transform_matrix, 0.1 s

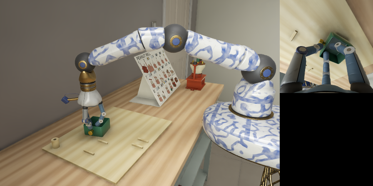R 611 310 67, 0 -1 -100, 23 -97 1, 20, tips 0 -18 147, 16 9 146, -15 8 147. Base. Camera 80 859 475, 46 -82 -35, -87 -48 -2
matrix: 0.974 0.225 0.002 0.611 0.225 -0.974 -0.006 0.310 0.001 0.007 -1.000 0.067; gripper: 0.020; thumb: 0.000 -0.018 0.147; index: 0.016 0.009 0.146; middle: -0.015 0.008 0.147
base: 0.000 0.000 0.000

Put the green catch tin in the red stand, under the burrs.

matrix: 0.974 0.225 0.004 0.611 0.225 -0.974 -0.005 0.310 0.003 0.006 -1.000 0.058; index: 0.016 0.009 0.147; middle: -0.016 0.009 0.147
